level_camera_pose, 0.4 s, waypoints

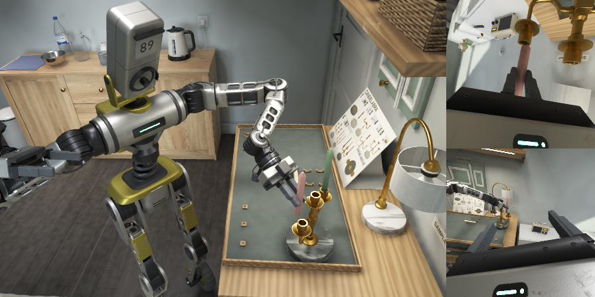R -401 462 619, 100 7 -7, -4 -36 -93, 110. L 177 687 694, 54 52 -67, 78 -1 63, 18. Base. Camera 983, -3 58 81, 100 6 0
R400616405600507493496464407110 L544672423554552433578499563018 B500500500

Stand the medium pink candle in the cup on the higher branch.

L546674419554550433578500563000
